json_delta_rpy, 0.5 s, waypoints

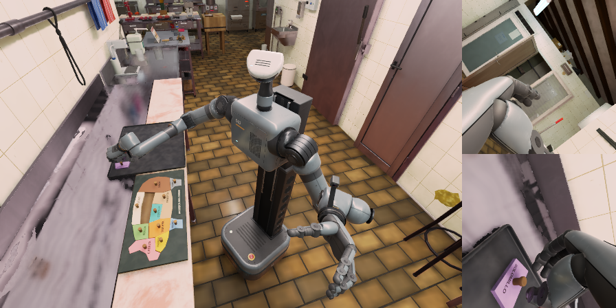R 612 -532 63, -14 -48 -87, 92 -39 7, 24, tips 16 27 124, 25 68 125, 6 67 125, -13 40 67. L 396 504 436, 97 -18 17, -16 -98 -12, 96, tips 17 13 122, 29 -106 123, 6 -107 125, -18 -107 121. Base. Camera 638 558 874, -45 -60 -66, -80 60 -1

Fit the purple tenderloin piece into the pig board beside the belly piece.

{"right": {"position": {"x": 0.3, "y": -0.1, "z": -26.6}, "grip": 0.15, "thumb": {"thumb_x": 0.0, "thumb_y": 5.0, "thumb_z": 0.0}, "index": {"index_x": 0.0, "index_y": -5.1, "index_z": 0.0}, "middle": {"middle_x": 0.0, "middle_y": -6.7, "middle_z": 0.0}, "ring": {"ring_x": 0.0, "ring_y": 0.0, "ring_z": -0.4}}, "left": {"position": {"x": 0.9, "y": -0.8, "z": 0.2}}, "base": {"forward": 0.2, "left": 0.0, "turn_left": 0.0}}
